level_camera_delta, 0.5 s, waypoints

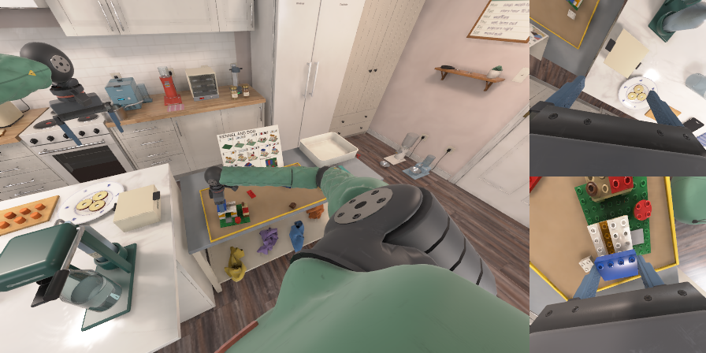R -221 747 571, 0 100 0, 22 0 -98, 63. L -560 313 534, 0 100 0, -71 0 -70, 110. Camera 846, 0 69 73, 100 -1 0

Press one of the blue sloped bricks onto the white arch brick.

R501508501500500500490 L500500500500500500500
